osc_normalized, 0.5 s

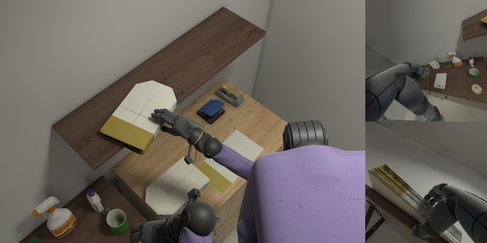R 435 -462 524, 87 -45 -20, 18 -8 98, 58, tips 17 6 106, 26 79 107, 7 79 107. L 415 -6 667, 0 0 -100, -100 0 0, 83, tips 17 11 104, 26 -92 107, 7 -92 107. Camera 334 289 1576, 2 -58 -81, -100 0 -2

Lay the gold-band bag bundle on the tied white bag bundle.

[0.039, -0.007, 0.000, 0.000, -0.001, -0.007, -0.61, 0.000, -0.014, 0.001, 0.000, 0.007, 0.000, 0.000, 0.006, 0.000, -0.002, 0.001, 0.001, 0.000, 0.000, 0.000, -1.00, 0.000, 0.000, 0.000, 0.000, 0.000, 0.000, 0.000, 0.000, 0.000]
